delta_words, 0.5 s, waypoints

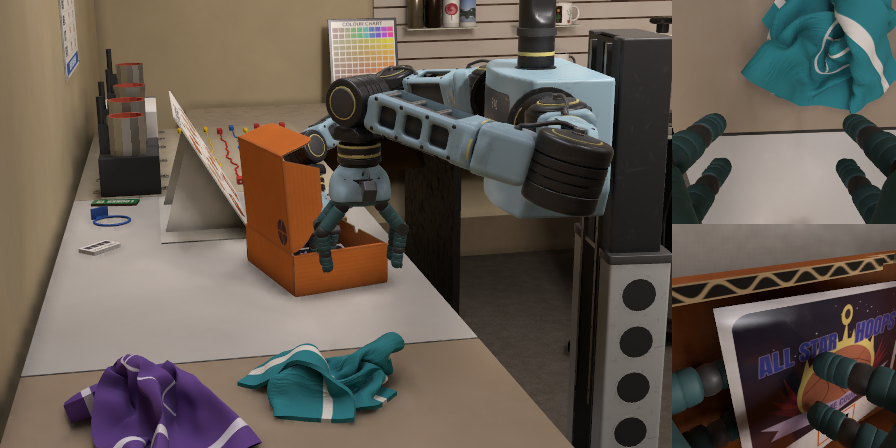R -40 564 1816, 12 92 -38, 28 -40 -87, 31, tips 19 -23 109, 19 24 109, -19 23 108, -19 -24 108. L 27 409 1337, 0 100 0, -99 0 -13, 81, tips 19 49 131, 19 -48 131, -19 -48 131, -19 48 131. Base. Camera 575, 0 26 97, 100 2 0

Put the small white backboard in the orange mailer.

R left 3 down 5 away 11 tipaway 11 tipleft 4 open 13t500491506i500506506m500508507r500494506 L right 0 close 1t500500500i500500500m500499500r500500500 B500500500
